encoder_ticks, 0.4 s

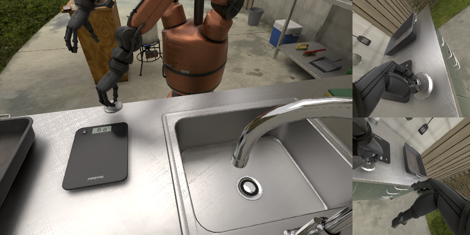R joints -24 34 -18 91 -33 25 32, 600 -113 1101, 0 0 -100, 100 0 0, 81, tips 13 -10 103, 18 89 104, 3 90 105, -11 90 102. L joints -14 59 -11 69 -26 18 17, 681 66 974, 1 0 -100, -99 16 -1, 13, tips 12 -25 105, 18 -51 106, 4 -49 105, -10 -43 102. Torso joints 165. Camera 975 561 1399, -58 -43 -70, -57 82 -2
1780,2439,1849,3083,1672,2332,2407,81,13,-10,103,18,89,104,3,90,105,-11,90,102,1891,2724,1925,2835,1753,2255,2245,13,12,-25,105,18,-51,106,4,-49,105,-10,-43,102,165

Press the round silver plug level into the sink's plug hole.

1781,2439,1849,3083,1672,2332,2407,81,13,-10,103,18,89,104,3,90,105,-11,90,102,1934,2628,1893,2928,1759,2240,2245,1,14,-45,98,17,-37,101,4,-43,102,-10,-44,102,165
